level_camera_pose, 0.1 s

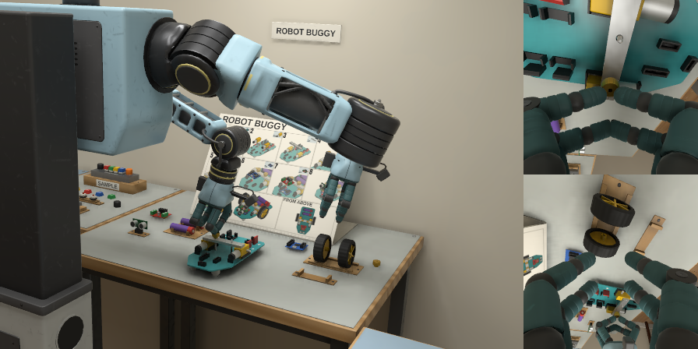R 172 403 1244, -24 97 3, -12 0 -99, 30, tips 19 -23 130, 19 23 131, -19 23 131, -19 -23 131. L -104 474 1263, -22 97 7, -30 0 -95, 5, tips 19 10 109, 19 -11 109, -19 -5 106, -19 4 106. Base. Camera 534, 1 25 97, 100 -4 0
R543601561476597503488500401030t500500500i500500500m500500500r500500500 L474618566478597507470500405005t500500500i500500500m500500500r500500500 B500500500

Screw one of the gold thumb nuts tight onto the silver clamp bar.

Ri500501500 L476619569486597519417499444000t500482483i500525471m500519478r500480478
